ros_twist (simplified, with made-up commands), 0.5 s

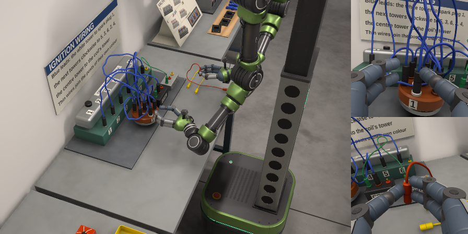R 317 -14 141, 99 -1 -15, -3 -99 -11, 6, tips 0 -15 145, 12 8 146, -12 8 147. L 395 317 136, 98 -10 16, -10 -99 0, 28, tips 0 23 146, 12 -22 147, -12 -22 147. Base. Camera -205 1598 1420, 28 -68 -68, -93 -38 0

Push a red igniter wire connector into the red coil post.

right_twist: {linear: {x: -0.001, y: 0.042, z: 0.004}, angular: {x: -0.23, y: -0.25, z: 0.21}}
right_gripper: {position: 0.000}
right_thumb: {thumb_x: 0.000, thumb_y: 0.000, thumb_z: 0.000}
right_index: {index_x: 0.000, index_y: 0.000, index_z: 0.000}
right_middle: {middle_x: 0.000, middle_y: 0.000, middle_z: 0.000}
left_twist: {linear: {x: 0.000, y: 0.000, z: 0.000}, angular: {x: 0.00, y: 0.00, z: 0.00}}
left_gripper: {position: 0.027}
left_thumb: {thumb_x: 0.000, thumb_y: 0.000, thumb_z: 0.000}
left_index: {index_x: 0.000, index_y: 0.000, index_z: 0.000}
left_middle: {middle_x: 0.000, middle_y: 0.000, middle_z: 0.000}
cmd_vel: {linear: {x: 0.000, y: 0.000}, angular: {z: 0.000}}
